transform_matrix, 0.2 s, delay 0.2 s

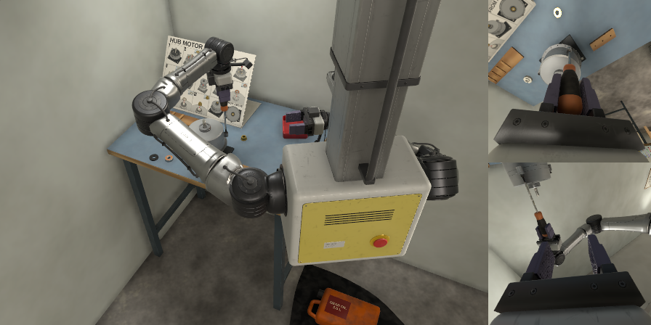R 452 63 1008, -3 100 0, -100 -3 0, 56. L 563 285 1068, 0 -1 -100, -98 -19 0, 29. Base. Camera -668 272 1922, 72 -3 -69, -8 -100 -4
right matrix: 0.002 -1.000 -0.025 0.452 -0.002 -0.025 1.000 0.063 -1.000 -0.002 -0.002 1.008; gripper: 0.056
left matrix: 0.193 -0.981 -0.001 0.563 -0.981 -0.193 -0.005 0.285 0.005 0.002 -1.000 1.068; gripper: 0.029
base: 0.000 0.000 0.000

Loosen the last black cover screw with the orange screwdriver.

right matrix: 0.001 -1.000 -0.025 0.452 -0.001 -0.025 1.000 0.063 -1.000 -0.001 -0.001 1.008
left matrix: 0.494 -0.869 0.006 0.564 -0.869 -0.494 -0.001 0.285 0.004 -0.005 -1.000 1.066; gripper: 0.023
